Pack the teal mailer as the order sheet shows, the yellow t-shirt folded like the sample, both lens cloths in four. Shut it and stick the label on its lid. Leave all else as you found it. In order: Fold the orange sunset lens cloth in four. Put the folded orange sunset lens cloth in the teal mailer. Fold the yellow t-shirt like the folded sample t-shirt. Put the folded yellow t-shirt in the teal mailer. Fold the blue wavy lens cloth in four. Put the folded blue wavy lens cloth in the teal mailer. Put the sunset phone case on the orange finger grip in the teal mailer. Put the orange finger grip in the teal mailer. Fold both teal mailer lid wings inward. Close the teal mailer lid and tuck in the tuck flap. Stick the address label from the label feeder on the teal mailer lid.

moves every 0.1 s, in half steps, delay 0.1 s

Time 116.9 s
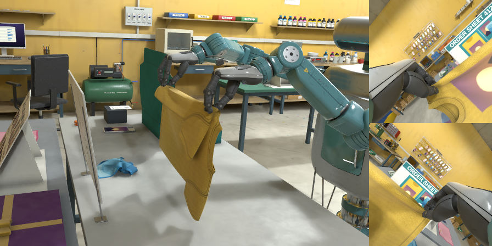C516 R482551551456588484417453470001t515534625i521550625m505550626e565533626 L514550466456588484583547530000t515464625i521449626m505448626e614561473

hold
R500500500
hold
hold
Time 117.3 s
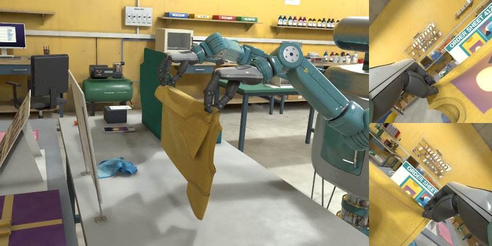C516 R482551551456588484417453470001t515534625i521550625m505550626e565533626 L514551466456588484583547530000t515464625i521449626m505448626e614561473

hold
hold
hold
hold
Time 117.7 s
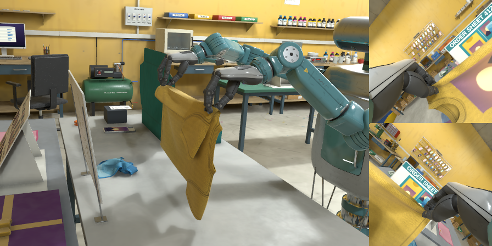C516 R482551551456588484417453470001t515534625i521550625m505550626e565533626 L514551466456588484583547530000t515464625i521449626m505448626e614561473

hold
hold
R505506503 L504504502
R512512505500500497500 L511512504502500499500
R516518507 L519518507502500496500
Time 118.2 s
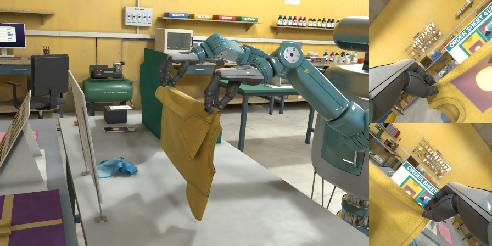C516 R483551552456588484417453470001t515534625i521550625m505550626e565533627 L514551466456588484583547530000t515464625i521449626m505448626e615562473

R522520507502500496500 L523520509
R525524511 L526524509500500497500
R528526511502500496500e502500524 L526526509502500496500e518522484
R529530512502500496500 L528528511
